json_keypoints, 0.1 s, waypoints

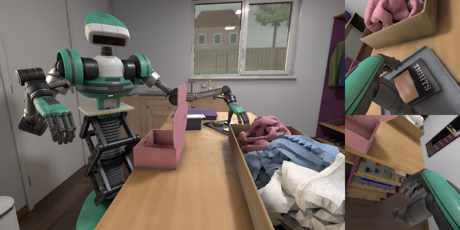R 460 -341 937, 3 -1 -100, 93 35 2, 36, tips 14 21 124, 21 72 125, 4 73 125, -12 73 122, -27 75 109. L 574 511 835, 2 -1 -100, -95 30 -2, 96, tips 15 12 123, 21 -105 124, 4 -106 126, -13 -107 122, -28 -104 102. Base. Camera 1120 -455 1131, -73 65 -21, 66 75 -1
{"right": {"points": [456.8, -340.1, 1057.2, 433.8, -350.9, 936.6, 486.2, -331.0, 937.8], "thumb": [14.5, 21.2, 124.1], "index": [20.7, 72.0, 125.2], "middle": [4.4, 72.6, 125.2], "ring": [-12.4, 72.5, 121.9], "little": [-27.4, 75.1, 109.0]}, "left": {"points": [571.2, 511.6, 954.7, 518.6, 528.5, 833.4, 629.1, 493.3, 836.1], "thumb": [15.2, 12.0, 122.9], "index": [21.4, -105.4, 124.3], "middle": [3.8, -105.7, 125.6], "ring": [-12.8, -106.8, 121.7], "little": [-28.4, -104.3, 102.0]}, "base": [0.0, 0.0, 0.000]}

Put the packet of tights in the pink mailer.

{"right": {"points": [456.9, -340.1, 1057.5, 434.0, -351.2, 936.9, 486.4, -331.0, 938.2], "thumb": [14.5, 21.0, 124.0], "index": [20.7, 72.6, 125.3], "middle": [4.3, 73.1, 125.2], "ring": [-12.5, 73.1, 121.9], "little": [-27.5, 75.0, 109.0]}, "left": {"points": [571.7, 511.3, 946.7, 518.5, 528.2, 825.7, 629.2, 493.6, 827.8], "thumb": [15.2, 12.3, 123.5], "index": [21.2, -104.0, 124.8], "middle": [3.9, -105.0, 125.5], "ring": [-12.7, -107.0, 121.6], "little": [-28.5, -104.3, 102.0]}, "base": [0.1, 0.7, -0.001]}
